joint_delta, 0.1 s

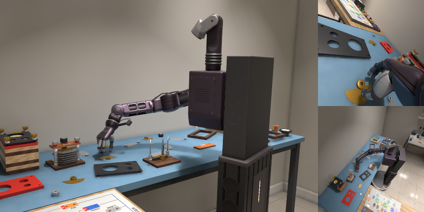R joints 70 -1 -84 54 99 -58 -53, 505 164 36, 0 0 -100, -14 99 0, 36, tips 13 15 105, 20 64 106, 5 64 105, -9 34 56, -18 33 50. Torso joints 646. Base. Camera -517 1033 455, 63 -77 -15, -77 -63 1

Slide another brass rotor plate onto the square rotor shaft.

R482506494510487515500501t500500500i500500500m500500500r500500500l500500499
